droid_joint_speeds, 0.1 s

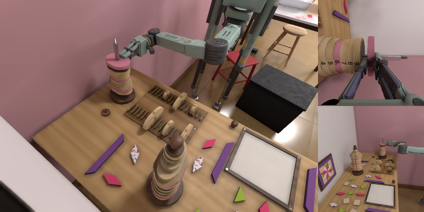R joints -1 95 100 113 -5 -101 -12, 732 -412 216, 99 -17 -2, 2 0 100, 15. Torso joints 593. Base. Camera 1310 16 695, -61 -24 -76, -43 90 6

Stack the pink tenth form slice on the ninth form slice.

[0.00, 0.00, 0.00, 0.00, 0.00, 0.00, 0.00, 0.79, 0.000, 0.000, 0.000, 0.00]
